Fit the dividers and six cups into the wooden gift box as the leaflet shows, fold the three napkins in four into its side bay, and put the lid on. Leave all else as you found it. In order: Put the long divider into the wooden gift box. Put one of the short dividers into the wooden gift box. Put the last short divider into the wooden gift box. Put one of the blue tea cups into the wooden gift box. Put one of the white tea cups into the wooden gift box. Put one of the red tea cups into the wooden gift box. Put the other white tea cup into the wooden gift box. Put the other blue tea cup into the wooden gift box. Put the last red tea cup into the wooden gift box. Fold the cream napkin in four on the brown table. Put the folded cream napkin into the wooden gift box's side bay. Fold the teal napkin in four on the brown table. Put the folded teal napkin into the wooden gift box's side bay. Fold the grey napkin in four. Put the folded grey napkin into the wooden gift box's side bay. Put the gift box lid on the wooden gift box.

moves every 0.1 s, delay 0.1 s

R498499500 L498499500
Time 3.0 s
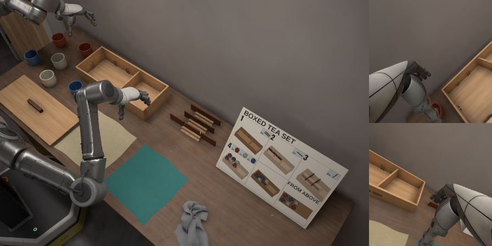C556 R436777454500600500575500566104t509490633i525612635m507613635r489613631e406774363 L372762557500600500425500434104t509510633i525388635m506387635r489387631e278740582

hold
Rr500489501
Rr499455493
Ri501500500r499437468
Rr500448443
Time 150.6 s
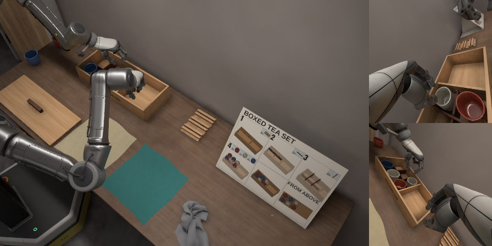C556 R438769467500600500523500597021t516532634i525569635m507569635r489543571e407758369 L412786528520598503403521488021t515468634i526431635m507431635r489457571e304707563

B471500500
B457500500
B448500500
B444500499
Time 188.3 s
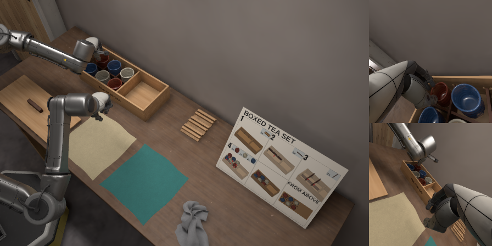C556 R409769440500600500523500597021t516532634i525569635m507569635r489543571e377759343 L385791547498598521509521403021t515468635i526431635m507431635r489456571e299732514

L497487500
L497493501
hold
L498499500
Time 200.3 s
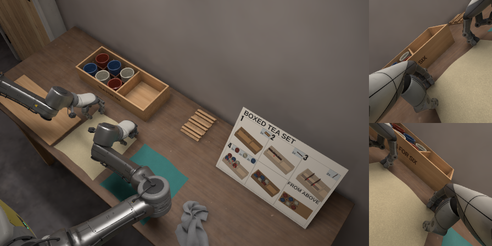C556 R426819444501600502550497587035t514525634i525577635m507576635r489543571e466756349 L385819477503600501423503436036t514476634i526423635m507423635r489456571e283732465

R500501499 L500501499501500501500
R500502499 L500502499
R500502499 L501502499
R500501499 L500502499
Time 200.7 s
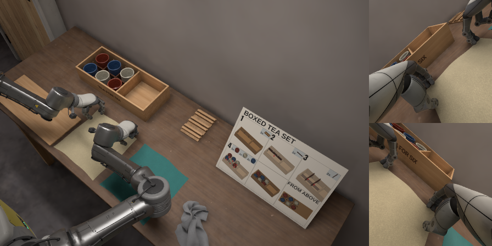C556 R426820444501600502550497587035t514525634i525577635m507576635r489543571e466757349 L385820478502600502423503436036t514476634i526423635m507423635r489456571e283733465

R500501499501500501500 L500501499
L500501499500499500500
hold
R500501499
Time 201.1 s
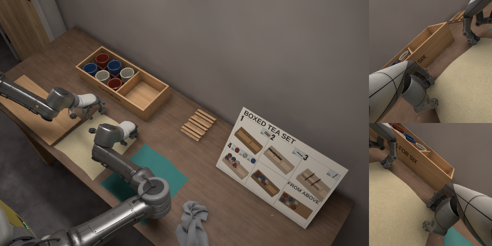C556 R426820444501600503550497587035t514525634i525577635m507576635r489543571e466757348 L385820478502600502424502435036t514476634i526423635m507423635r489456571e284733465

hold
hold
Lt500499500
Rt500499501
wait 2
R499501498t500501500i500499500m500499500 L499501498i500501500m500501500
R499501497t500503499 L498501497t500498500
R499501496t501509498i500496499m499497499r500500499 L498500497t500492499i499504499m499504499r500500498
R499500496t500503500i500498500m500498500r500500501 L498500497t501488498i499506499m499506499r500500497
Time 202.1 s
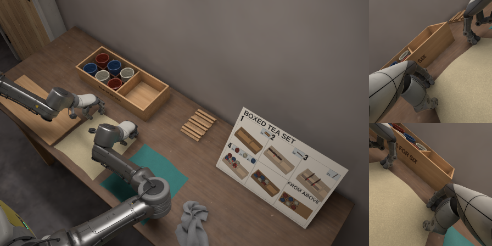C556 R426820443500600503550498587032t515527634i525576635m507576635r489543571e466757348 L385820477501600502424502435033t515473634i526424635m507424635r489456571e283733465

R499500497t500502501i500496501m500496501 L498500497t501484496i499508499m500508498r500500497
R499499497t500501501i500497501 L498499497t500489497r500500497
R498500496t500502501i500495500m500496501 L499499497t500489497i500507499m500506498r500500497
Rt500502499m500498499r500500499 L499499497t499495499i500504499m500504499r500500497
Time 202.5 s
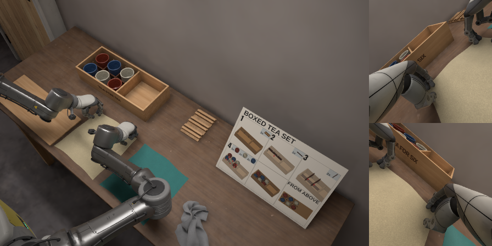C556 R425820443501600503550497587023t516532634i525571636m507571636r489543572e466757348 L384821477502600502424503435010t517458631i525433634m507432633r489456567e282733465

R499500497t501509497i499493498m500494497r500500497 L498499497t498511504i501497501m500498502r500500505
R499500496t501516495i499490497m499491496 L498499497t498510505i501499502m500500503
R499499496t501517495i499491497m499491497r500500497 L498498497t499505503r500500505
R499499497t500510497m500495499r500500497 L498499497t500499502i500503501m500504501
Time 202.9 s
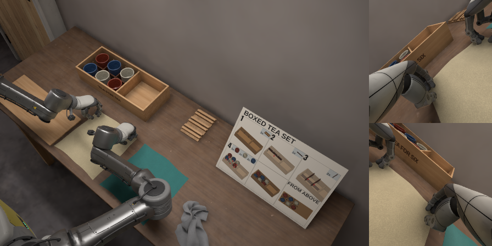C556 R425821441501600503550497587000t518547630i525560633m506562632r489543569e466758347 L383820476502600502424503435012t516462634i526434635m507434635r489456571e281733465

R499499497t499505499i500497500m500497500r500500497 L498500497t501497501i500505500m500505500
R498499497t498488505i501504503m501504504r500500504 L498500497t501496500i500506500m500505500
R499499497t498491504i501501502m500501503 L498500497t501495500i500506500m500505500
R499499497t499495503i501499501m500499502r500500504 L498500497t501496500i500506500m500505500
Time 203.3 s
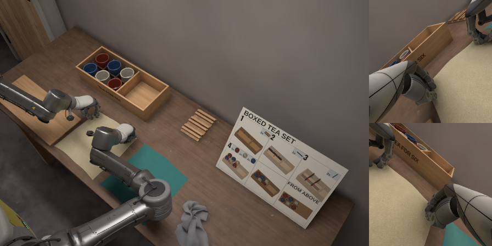C556 R424821441501600503550497587002t518544632i525562635m507562634r489543569e466758347 L382820475502600502424503435003t517459634i526439636m507439635r489456572e280733464

Rt500502501i500495500m500496500 Lt501496500i500506500m500505500
Ri500495500m500496500 Lt501496500i500507499m500506500
Rt500503500i500495500m500496500 Lt501495500m500506500
Rt501504500i500495500m500496500 Li499503499m500501499
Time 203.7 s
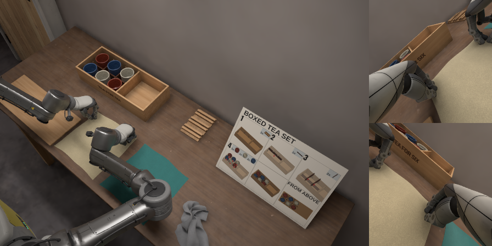C556 R424820440501600503550497587000t517543634i526557636m507557635r489543572e467758347 L382820475502600502424503435000t517455635i527446636m507446636r489456572e280733464

Ri500495499m500496500 Lt501489496i497507497m499505497r500500498
Rt501504500i499495499m500495500 Lt502481493i496511496m499508496r500500497
Rt501505500i499496499 Lt503477490i496512495m499511495r500500497
R500499499t501505499i499498499m500499499 L500499499t503477490r500500497
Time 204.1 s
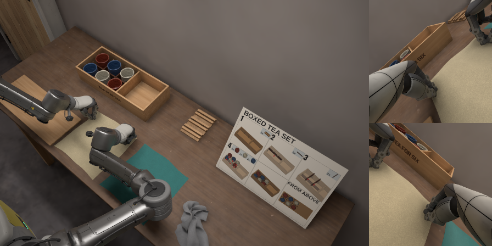C556 R424820440501600503550497587000t517544635i526555636m507554636r489543572e467758347 L382820475502600502424503435000t518455635i526447635m506449635r489456569e280733464

Rt501512496i498493498m500495497r500500498 Lt503477491i496512495r500500497
Rt502520492i497490496m499491495r500500497 Lt502479492r500500497
Rt503523491i496489496m499489495r500500497 Lt502479492r500500497
Rt502522491r500500497 Lt502479491r500499497
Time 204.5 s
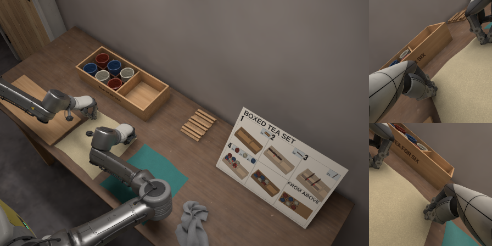C556 R424820440501600503550497587000t518547635i527554636m507552635r489543569e467758347 L382820475502600502424503435000t518453635i526446636m507449635r489456565e280733464

Rt502521491m498491495r500500497 Lt502479491r500499497
Rt502522491i497489495r500500497 Lt502479491r500499497
Rt502522491r500500497 Lt502479491r500499498
Rt502522491r500501497 Lt502479491r500499498
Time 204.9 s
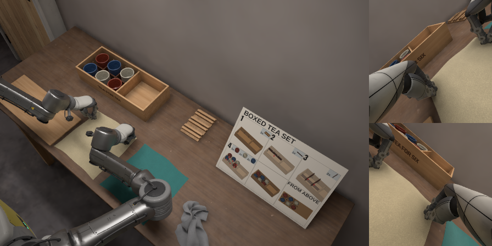C556 R424820440501600503550497587000t518546635i526553635m506550634r489543565e467758347 L382820475502600502424503435000t518453635i526446636m507449635r489455562e280733464

Rt502522491r500501497 Lt502479491r500498499
Rt502522491r500501497 Lt502479491
Rt502522491r500501498 Lt502479491
Rt502522491r500501499 Lt502479491
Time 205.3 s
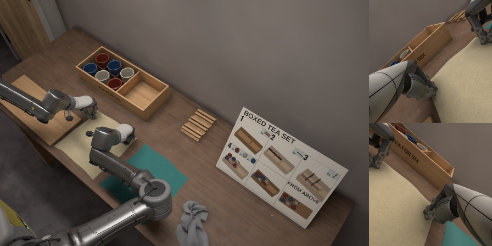C556 R424820440501600503550497587000t518546635i526552635m506549634r489545561e467758347 L382820475502600502424503435000t518453635i526446636m507449635r489453560e280733464

Rt502522491r500502499 Lt502479491
Rt502522491 Lt502479491
R500497499t502522491 L500496499t502479491
R500494499t502522491 L501493499t502479491
R500493500500500499500t502522491 L502493499t502479491
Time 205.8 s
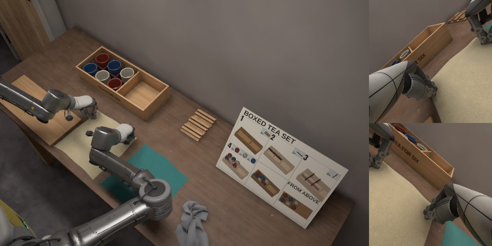C556 R424819440501600503550497587000t518546635i526552635m506549634r489547560e467757347 L382819475502600502424503435000t518453635i526446636m507449635r489453560e280732464

R500494501t502522491 L503494498500501500500t502479491
R500496502t502522491 L505495499t502479491
R500496503t500500499i499502500m501505501r500499502 L506496499t500501500i500500499m500496501r500502503
Rt500499500i500503501r500498506 Lt500502500i500499500r500503506
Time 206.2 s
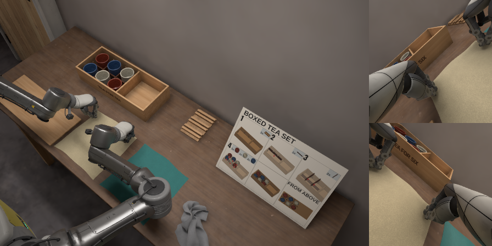C556 R424817442501600503550497587000t518545635i526552635m506550634r489546561e466756348 L384817475502600502423503436000t518454635i526445636m507449635r489454561e281731464

Rr500498507 Lm500496501r500503507
Rt500502499r500498506 Lt500499499i500501500m500499500r500501506
Ri500501500r500499504 Lt500498499i499502499
Rt501503499 Lt501497499m500501499
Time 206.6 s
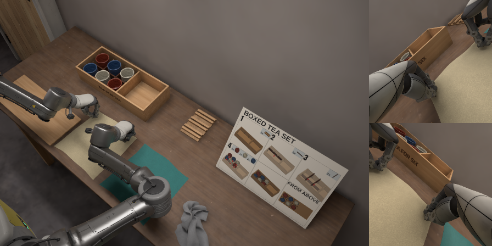C556 R424817442501600503550497587000t517544635i526554636m507554635r489544569e466756348 L384817475502600502423503436000t518455634i526444636m506446635r489456569e281731465

Rt501504499m500499500 Lt500498500i499500500
Lt498508502i502488503m501494502r500501504
Rr500500499 Lt495525503i502472504m501475505r499501523
R500499499t501503499 Lt493539502i500452500m501454503r498477553
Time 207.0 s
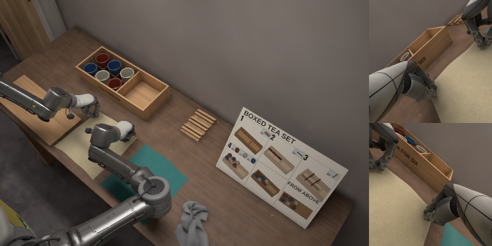C556 R424817442501600503550497587000t517544635i526553635m507554635r489544569e466756348 L384817475502600502423503436028t515470637i528423640m508430639r489459586e281731465

Lt494539499i500460497m499456500r497440555
Ri501502500r500500501 Lt495532496i497476496m499472497r500438534
Rr500500501 Lt497519496i498489497m499488498
Li498495498m500492497r502485499
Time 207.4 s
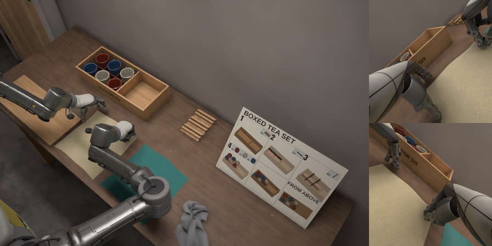C556 R424817442501600503550497587000t517543635i526553635m507553635r489544569e466756348 L384817475502600502423503436098t509507634i526391636m507393637r488397632e281731465

Lr501490499
Ri501503501
Rt500499500i502507502m500502501 Lm500499500
Rt497483502i505524504m501513503r500498510
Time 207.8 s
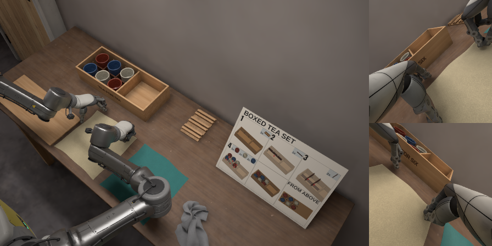C556 R424817442501600503550497587000t517544635i527555636m507554635r489544570e466756348 L384817475502600502423503436104t509510633i525392636m507388635r489387632e281731465

Rt495471503i502540503m502534505r499502534
Rt493458500i501547499m500544502r498535557
Rt494462496i498533497m499539498r496562549
Rt496474495i496517497r499557524
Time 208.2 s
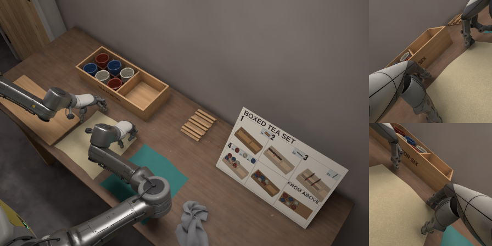C556 R424817442501600503550497587083t510502636i529603638m507599639r487575629e466756348 L384817475502600502423503436104t509510633i525392636m507387635r489387631e281731465

Ri497510497m499512497r502531503
Rm499507498r502515498
Rt500503501i499504499m500502499r501502499 Lt500497501i500496499m500501500r500501500
Rt501507501i499499500m500496500r500495499 Lt501493501i500499499m500505500r500504500
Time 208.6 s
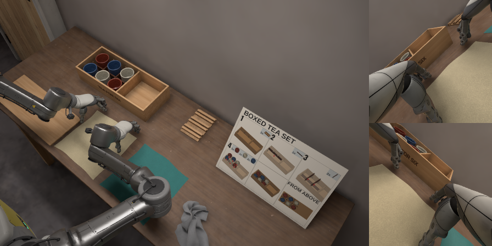C556 R424817442501600503550497587104t509490633i525610636m506611636r488608632e466756348 L384817475502600502423503436103t509510633i525392636m507388635r489387631e281731465

Rt502510501i500494500m500492500r500490500 Lt502490501i500504499m500508500r500508500
Rt502511500i500491500m500490500r500490500 Lt502490500i500508500m500510500r500510500
Rt502510500i500491500m500490500r500490500 Lt502491500i500509500m500510500r500510500
Rt502509500i500491500m500489500r500489500 Lt501491500i500510500m500511500r500510500
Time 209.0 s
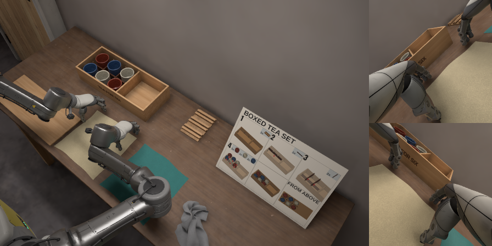C556 R424817442501600503550497587080t511504634i525601636m506600636r488595631e466756348 L384817475502600502423503436081t511497634i524399636m507399635r489398631e281731465

Rt502509500i500490500m500489500r500489500 Lt502490500i500510500m500511500r500510500
Rt502510500i500491500m500489500r500495500 Lt502490500i500510500m500511500r500511500
Rt502510500i500491500m500490500r500495500 Lt502491500i500510500m500510500r500511500
Rt501503500i500490500m500495500r500496500 Lt501493500i500509500m500505500r500505500
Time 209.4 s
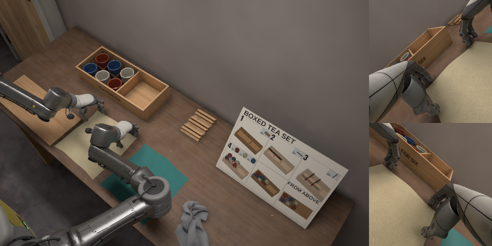C556 R424817442501600503550497587053t513517634i525587636m506585636r488584631e466756348 L384817475502600502423503436053t513484634i524414636m507414635r489414631e281731465

Rt500503500i500496500m500496500r500497500 Lt500498500i500504500m500505500r500505500
Rt500503500i500496500 Lt500498500i500503500r500504500
Rt500504499i500497499m500497499 Lt500498500i500503500m500501500
Rt500499500i500498500m500499500 Lt500501500i500501500m500501500r500501500
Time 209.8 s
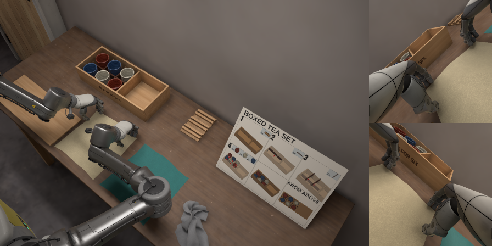C556 R424817442501600503550497587045t514520634i525581635m506581635r488583631e466756348 L384817475502600502423503436046t513481634i524419636m507417635r489418632e281731465

Rt500501500 Lt500499500
R500500499i500501500
Rt500501500
L500500499
hold
